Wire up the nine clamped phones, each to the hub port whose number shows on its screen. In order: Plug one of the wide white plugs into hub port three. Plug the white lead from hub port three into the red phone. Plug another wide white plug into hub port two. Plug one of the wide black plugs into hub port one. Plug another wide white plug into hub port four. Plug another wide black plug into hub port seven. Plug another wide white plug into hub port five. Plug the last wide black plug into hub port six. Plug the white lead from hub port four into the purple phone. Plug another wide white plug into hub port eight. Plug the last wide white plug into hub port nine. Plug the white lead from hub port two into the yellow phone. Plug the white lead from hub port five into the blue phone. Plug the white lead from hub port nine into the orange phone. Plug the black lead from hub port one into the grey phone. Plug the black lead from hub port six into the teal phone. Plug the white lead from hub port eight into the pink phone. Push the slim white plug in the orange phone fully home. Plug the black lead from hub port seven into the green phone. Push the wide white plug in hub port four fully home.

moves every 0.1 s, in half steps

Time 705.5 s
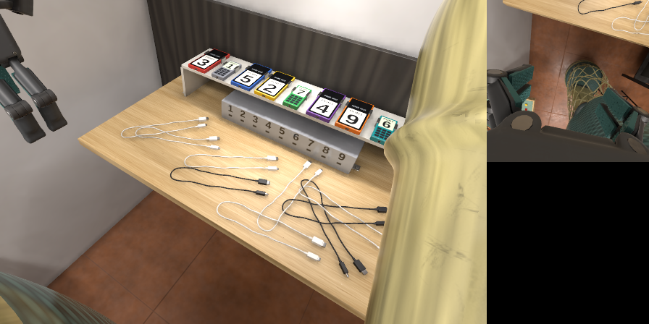C546 R426562332500600500582500442112e544495311

hold
hold
R503500501 B500500502
B500500504
R504500500500502500500 B500500506
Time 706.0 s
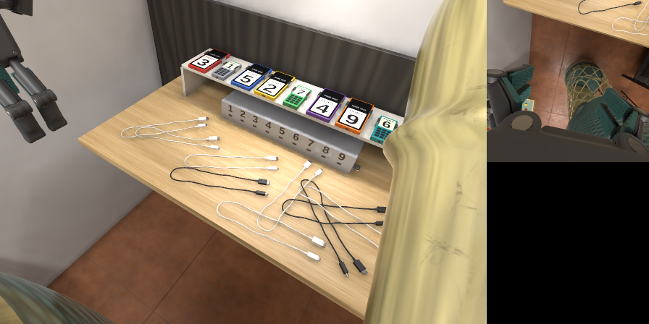C546 R426562332500600500582500443112e544495311

R504500500 B500500508
R507500501500502500500 B500500510
R510500503500502500500 B500500512
R515500505500504500500 B500500513
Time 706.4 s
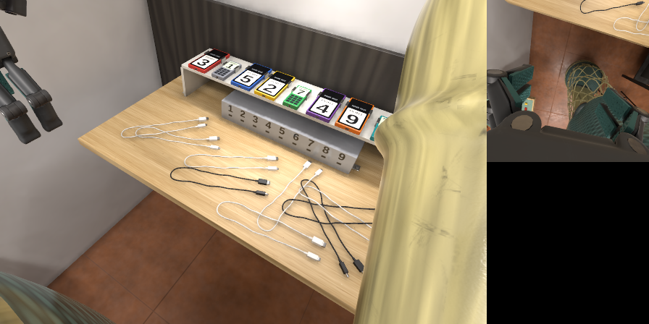C546 R424562331500600500583500444112e543495313

R518498506500506500500 B500500515
R519498505500506500500 B500500517
R521500504500506500500 B500500518
R524502505500506500500 B500500519
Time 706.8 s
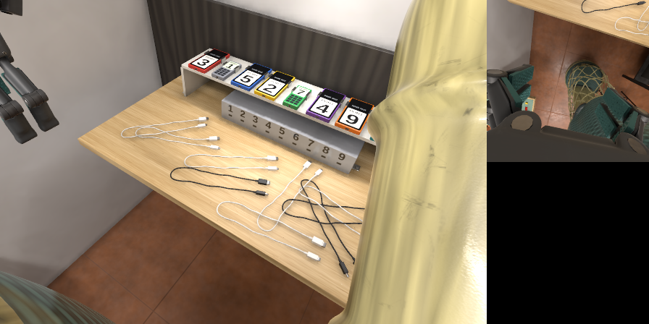C546 R423562331499600500583501444112e542495316

R526500506500506500500 B500500520
R528498506500508500500 B500500521
R529500508499508498500 B500500522
R530500509499508498500 B500500523
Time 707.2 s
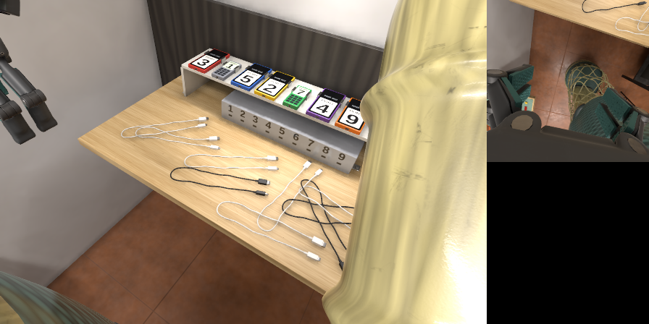C546 R422562331500600500583500445112e542495320

R532500509500508500500 B500500523
R533498508500508500500 B500500524
R535498507500510500500 B500500524
R533500508500510500500 B500500524
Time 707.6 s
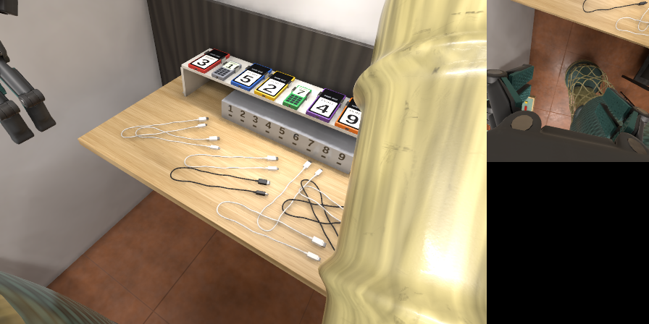C546 R422562331499600500584500445112e542495325

R534500510500510500500 B500500524
R534500510500510500500 B500500524
R536500509502508499500 B500500524
R535500507502508499500 B500500523
